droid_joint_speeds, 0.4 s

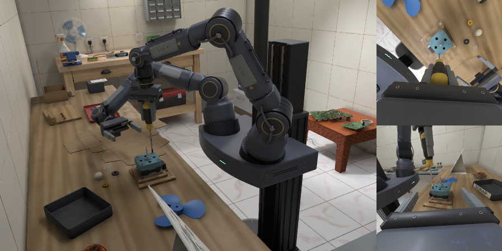R joints 46 62 33 73 22 93 55, 469 -207 131, -26 96 -7, 97 26 0, 110. L joints -43 40 2 82 -16 73 98, 406 -87 228, 0 0 -100, 73 -69 0, 29. Torso joints 499. Base. Camera 727 977 640, -38 -84 -38, -90 43 -5

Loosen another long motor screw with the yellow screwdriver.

[0.00, 0.00, 0.00, 0.00, 0.00, 0.00, 0.00, 0.00, -0.31, 0.02, -0.47, 0.00, 0.31, -0.03, 2.02, 1.00, 0.001, 0.000, 0.000, 0.000]
